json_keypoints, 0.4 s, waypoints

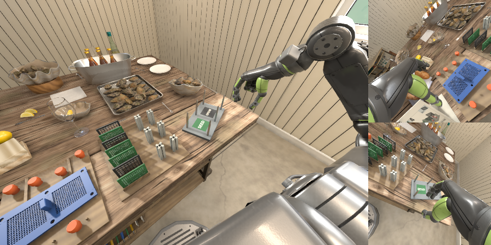R 339 -373 281, -5 10 -99, 98 19 -4, 41, tips 15 19 124, 24 75 125, 6 75 125, -10 40 66, -21 39 60. L 352 412 324, 1 -1 -100, -100 0 -1, 96, tips 15 12 123, 21 -106 124, 4 -106 125, -13 -107 122, -28 -104 102. Base. Camera 93 -34 547, 64 -30 -71, -42 -91 0
{"right": {"points": [345.1, -384.2, 400.2, 308.9, -378.4, 282.0, 368.3, -366.9, 279.9], "thumb": [15.0, 19.1, 124.1], "index": [23.5, 74.5, 125.2], "middle": [5.9, 74.7, 124.9], "ring": [-10.1, 39.9, 66.1], "little": [-21.0, 39.1, 59.9]}, "left": {"points": [351.6, 413.2, 444.5, 294.4, 412.5, 324.1, 410.4, 412.3, 324.9], "thumb": [15.0, 12.0, 123.1], "index": [21.1, -105.6, 124.2], "middle": [4.0, -106.2, 125.3], "ring": [-12.6, -106.9, 121.5], "little": [-28.2, -104.4, 102.2]}, "base": [0.0, 0.0, 0.000]}

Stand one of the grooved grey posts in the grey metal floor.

{"right": {"points": [387.2, -326.9, 341.2, 350.0, -317.4, 223.5, 399.1, -281.4, 226.7], "thumb": [15.2, 18.9, 124.0], "index": [23.5, 74.8, 125.0], "middle": [5.9, 74.9, 124.9], "ring": [-10.3, 40.0, 65.6], "little": [-21.1, 38.8, 59.8]}, "left": {"points": [351.8, 413.1, 444.2, 294.5, 412.6, 323.8, 410.5, 412.4, 324.5]}, "base": [0.1, 0.0, 0.000]}
